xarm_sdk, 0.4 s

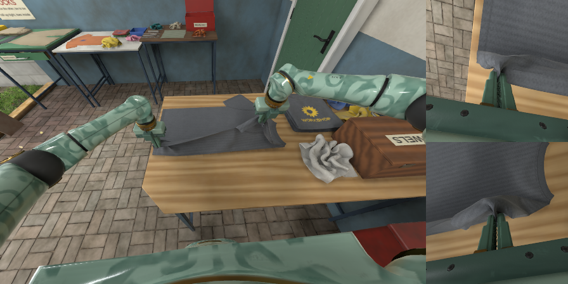R 557 -255 980, 24 -1 -97, -4 -100 0, 4. L 540 210 885, -1 1 -100, -3 -100 -1, 3. Base. Head -5 52. Camera 129 -7 1402, 61 -5 -79, -9 -100 0
right.set_servo_cartesian([556.5, -255.3, 980.4, -179.7, -14.1, -2.3])
right.set_gripper_position(32)
left.set_servo_cartesian([540.1, 210.1, 884.5, -179.7, 0.7, -1.9])
left.set_gripper_position(26)
base.move(0.0, 0.0, 0.0)
head.move(-5.1, 52.1)

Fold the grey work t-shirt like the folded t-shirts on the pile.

right.set_servo_cartesian([616.0, -257.2, 935.8, -179.8, -21.0, -2.3])
right.set_gripper_position(24)
left.set_servo_cartesian([568.9, 209.6, 865.8, -179.6, 0.3, -1.9])
left.set_gripper_position(16)
base.move(0.0, -0.1, 0.0)
